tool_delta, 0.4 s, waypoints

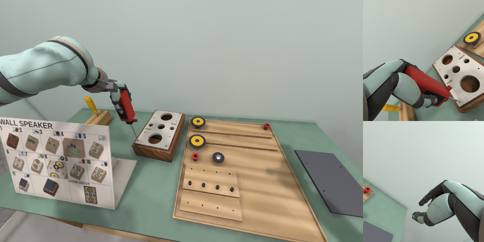R 528 207 238, 11 94 32, 32 -34 88, 9, tips 13 24 104, 13 55 106, 5 37 62. L -205 250 361, 0 100 0, -14 0 -99, 36, tips 13 -15 105, 17 -63 106, 3 -63 106. Base. Head 9 29. Camera 523, -2 67 74, 100 4 0

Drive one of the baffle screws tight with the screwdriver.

R500500500500500500501t500499500i500500500m500500500 L500500508500500499485t500473492i500518496m500512497 B500500500
